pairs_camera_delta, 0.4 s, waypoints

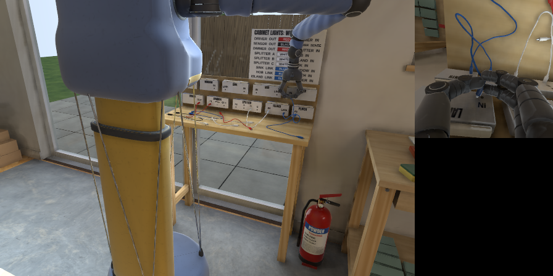R 487 -237 1622, 2 90 44, -94 -13 31, 0, tips 0 -10 159, 15 4 160, -15 10 161. Camera 1377, 1 -93 -37

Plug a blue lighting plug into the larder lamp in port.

position x=-3 y=+2 z=-5 rotation rx=-0.1 ry=+0.0 rz=+0.1 thumb thumb_x=+0 thumb_y=+9 thumb_z=-5 index index_x=+0 index_y=-7 index_z=-3 middle middle_x=+0 middle_y=-9 middle_z=-4
